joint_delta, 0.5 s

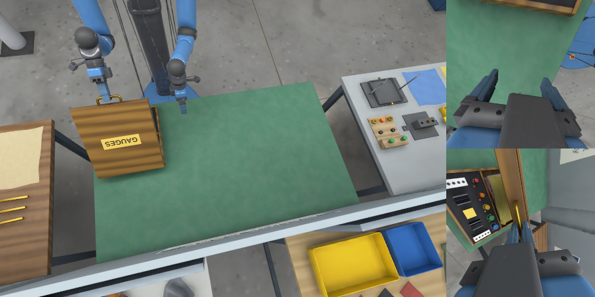R joints -6 4 139 -3 -101 -87, 510 -183 312, 67 1 -74, 74 1 67, 10. L joints -16 5 111 -3 -105 -75, 481 114 134, 20 0 -98, -98 -1 -20, 92. Torso joints 801. Base. Camera 1100 120 1166, -32 13 -94, 20 98 7

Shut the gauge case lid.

R496338529494630507497 L497501499498500502500 B500500500
